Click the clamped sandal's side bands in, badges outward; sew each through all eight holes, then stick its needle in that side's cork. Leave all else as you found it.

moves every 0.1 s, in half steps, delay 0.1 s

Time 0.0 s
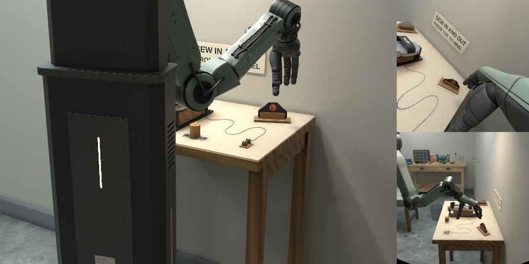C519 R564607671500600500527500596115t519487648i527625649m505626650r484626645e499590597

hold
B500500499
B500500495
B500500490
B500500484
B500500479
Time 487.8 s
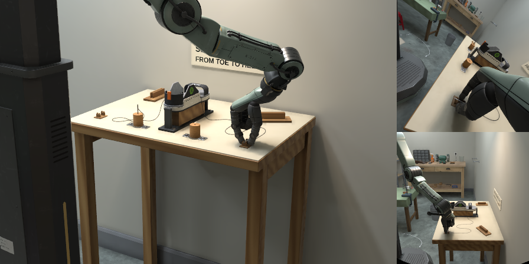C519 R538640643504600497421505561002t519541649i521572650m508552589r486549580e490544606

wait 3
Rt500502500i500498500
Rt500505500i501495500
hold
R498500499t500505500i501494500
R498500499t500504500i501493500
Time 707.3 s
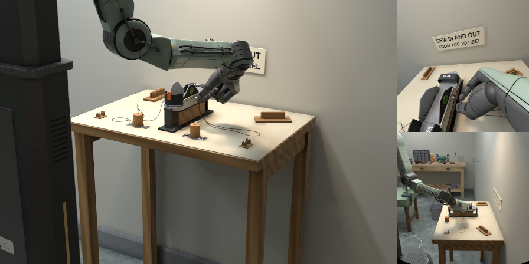C519 R507621688434570529555518581000t520543649i522570650m508553590r486549579e458560603

R493474508487498470500
R492476510485498469500i500501500
R495478509485498469500
R495480509486498472500
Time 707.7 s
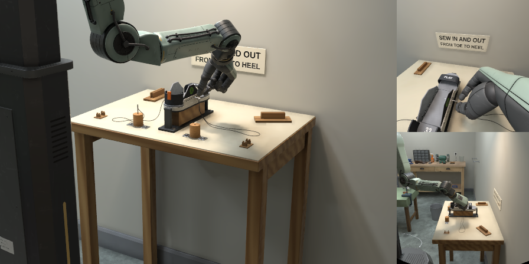C519 R507616689453586519558514581000t520543649i522570650m508553590r486549579e451562601

R492480510486498472500
R491480509487498470500
R488480509487498470500
R487480511486498472500
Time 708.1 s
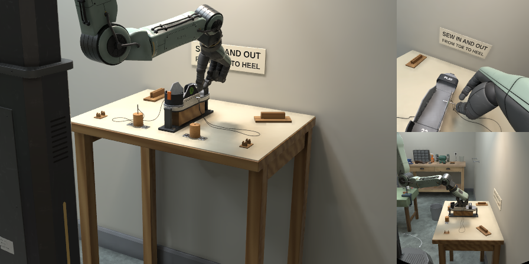C519 R506612691474596509559508580000t520543649i522571650m508553590r486549579e445563600

R486480513484498471500
R482484513485496469500
R477484513487496470500
R474484513486498472500
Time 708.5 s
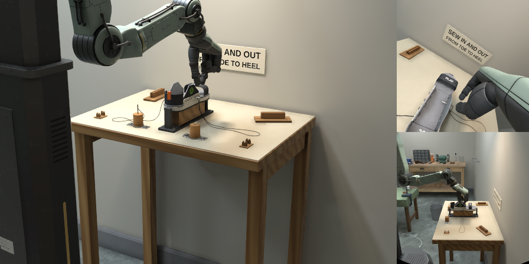C519 R504608693497600498559503581000t520543649i522571650m508553590r486549579e441563599

R476484514486498472500
R479488513487498474500
R487494507493500484500
R495498502
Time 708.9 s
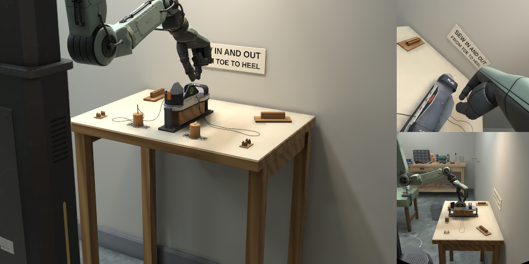C519 R500605695517598489558499581000t520543649i522571650m508553590r486549579e438564599

hold
hold
hold
hold
hold
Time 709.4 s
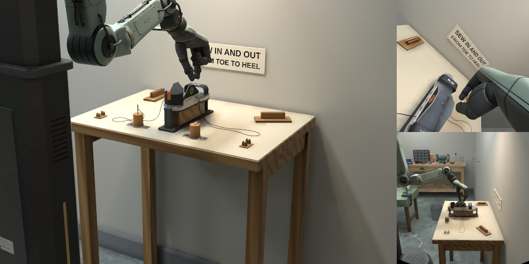C519 R499604695518598488558499581000t520543649i522571650m508553590r486549579e437564599

R510506494505500512500t500498500
R520512488512500525500
R526514487514500528500t500499500
R526514487514502528500
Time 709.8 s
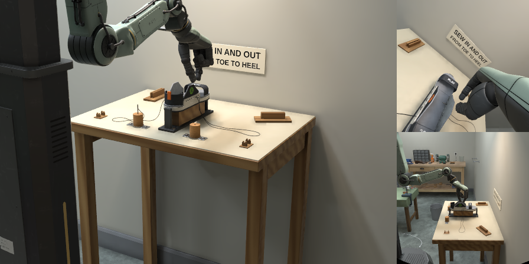C519 R501606694509599492558501581001t519541649i522571650m508553590r486549579e439563599

R523514487515502531500
R519516490515502531500
R516518493513502530500
R513520493513502530500
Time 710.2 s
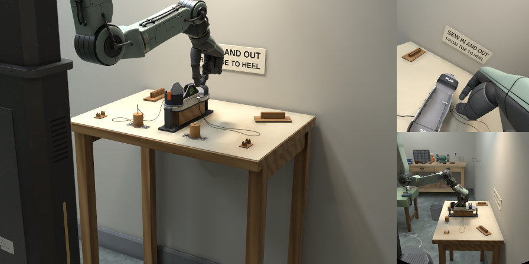C519 R505609692485599503558506581001t519541649i522571650m508553590r486549579e443563600

R512518495516502529500
R509520496516502529500
R505522498513502530500
R504520500513502530500
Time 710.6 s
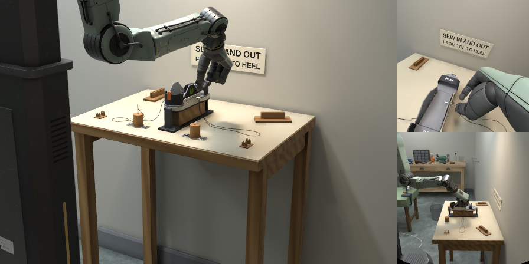C519 R506614691463592514557511581001t519541649i522571650m508553590r486549579e448562601

R503522499514502528500
R504522497514502528500
R503524499513502530500
R502522501512502527500
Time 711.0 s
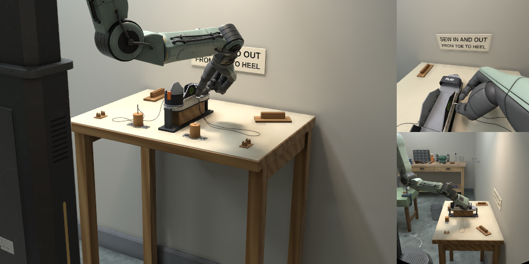C519 R506618692443579523555516582001t519541649i522571650m508553590r486549579e455561603

R495520502509500516500
R489516503503500506500
R491508504
hold
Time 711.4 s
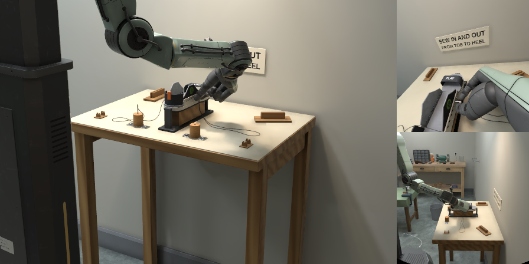C519 R505622692433569528553518583001t519541649i522571650m508553590r486549579e459559605

R500500500
hold
hold
hold
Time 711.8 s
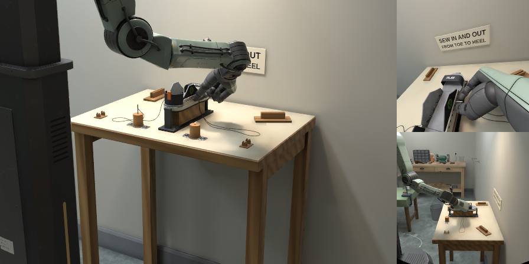C519 R505622693433569528553518583001t519541649i522571650m508553590r486549579e459559605

hold
hold
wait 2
R498500499
hold
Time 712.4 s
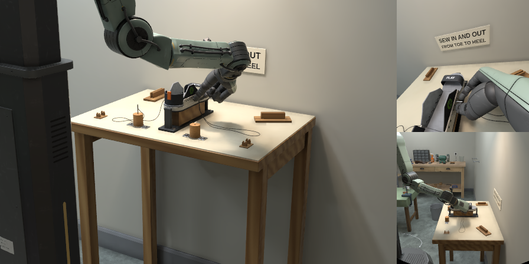C519 R505622693433569528553518583001t519541649i522571650m508553590r486549579e459559605

hold
hold
Rt500504500i500497500
Rt500505500i500495500
Rt500505500
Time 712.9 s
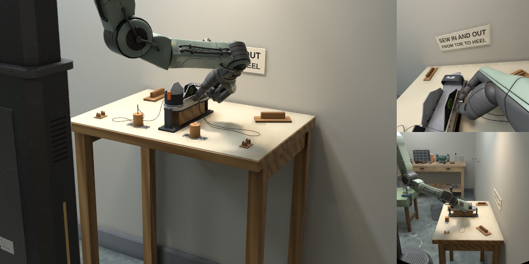C519 R504622693433569528553518583000t520543649i522569650m508553590r486549579e459559605

Rt500505500i501494500
Rt500505500i501495500
Rt500503499i501496499
Rt500505498i501494498m500500497r500500498
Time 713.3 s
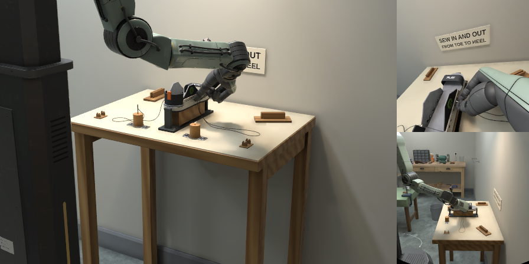C519 R504622693433569528553518583000t519547649i522566651m508553590r486549579e459559605

Rt501506498i501494498m500500496r500500497
Ri500495499r500500497
Rm500500497r500501497
hold
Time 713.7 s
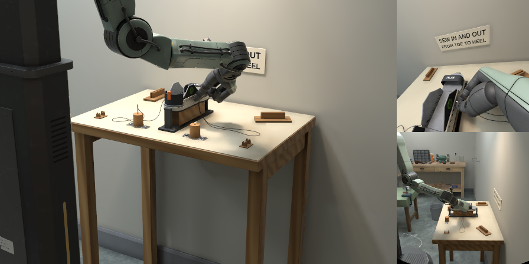C519 R504622693433569528553518583000t519545649i522563651m508553586r486549576e459559605

R500500500
hold
hold
hold
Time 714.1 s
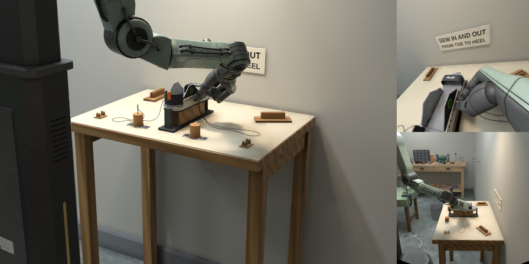C519 R504622693433569528553518583000t520546649i522564651m508553584r486550575e459559605

R501500498
R501502498
R503504499
R502504501
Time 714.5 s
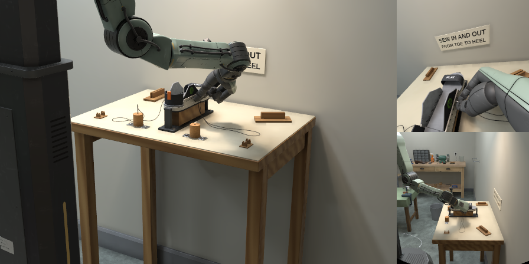C519 R505623692433569528553518583000t520546649i522564651m508553584r486550575e459559605

R500502500
hold
hold
hold
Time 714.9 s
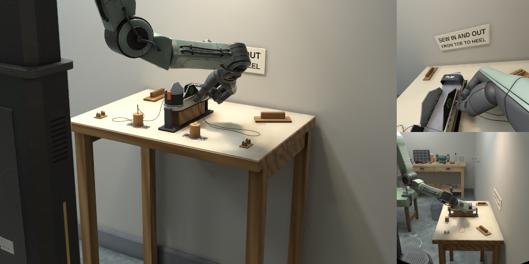C519 R505623692433569528553518583000t520546649i522564651m508553584r486550575e459559605

hold
hold
hold
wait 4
R500502500
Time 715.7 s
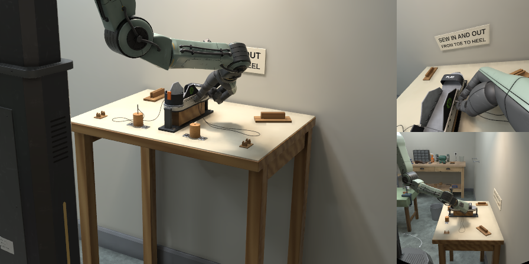C519 R505623692433569528553518583000t520546649i522564651m508553584r486550575e459559605

hold
hold
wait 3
Rt500507499m500500499
Rt500504499i500497499m500500501r500499501
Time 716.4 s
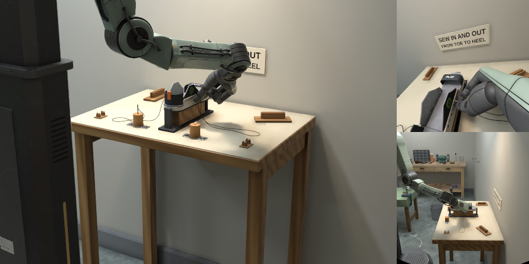C519 R505623692433569528553518583000t520546649i522564651m508553584r486550575e459559605

Rt500500499i500502499m500500504r501499503
Rt500497499i499508501m500500506r501499505
Rt500497499i499505499
Rt500497500r500500502
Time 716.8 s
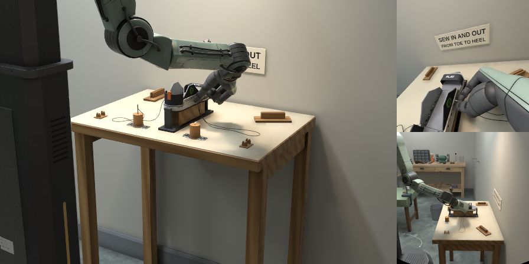C519 R505623692433569528553518583000t520545649i522569651m508553589r487548579e459559605

Ri500501499
hold
hold
hold
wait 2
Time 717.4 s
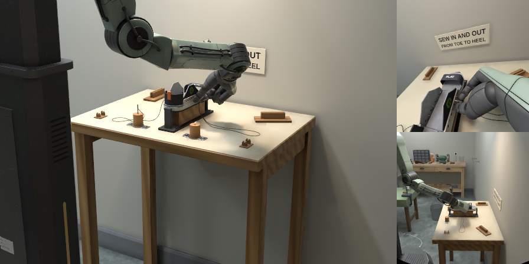C519 R505623692433569528553518583000t519543649i521570650m508553590r487548580e459559605

R505496498
R509490496
R510488494
R509490496
R505494498
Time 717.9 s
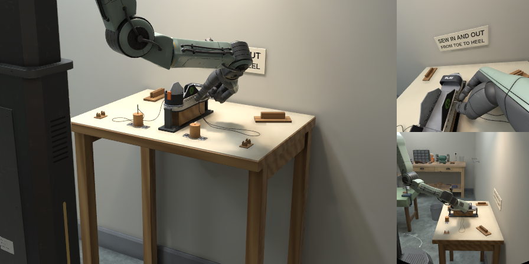C519 R506622692433569528553518583000t519542649i521570650m508553590r487548580e460559605

R503498499
hold
hold
R497490501495500488500
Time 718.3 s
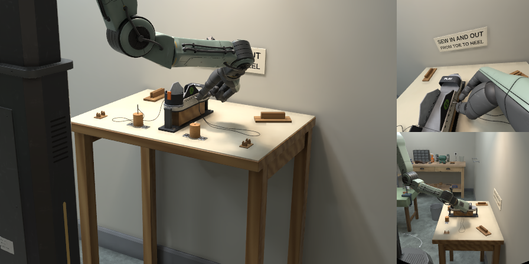C519 R507621691433569528553518583000t519542649i521570650m508553590r487548580e460559605

R496480503490498476500
R495478502487498470500
R493478501485500469500
R493478501485498469500
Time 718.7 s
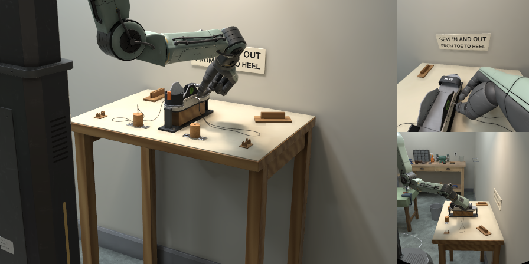C519 R507618691447582522556515582000t519542649i521570650m508553590r487548580e455560603

R494478503486498472500
R494478503486498472500
R494478503485498469500
R491480504485498469500
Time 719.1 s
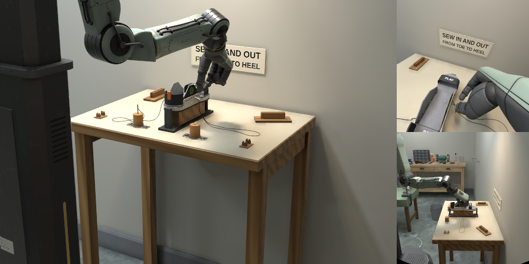C519 R507614691464592513558511581000t519542649i521570650m508553590r487548580e448562601

R487480507487498470500
R484482507487498470500
R483482511485498469500
R477484513484498471500
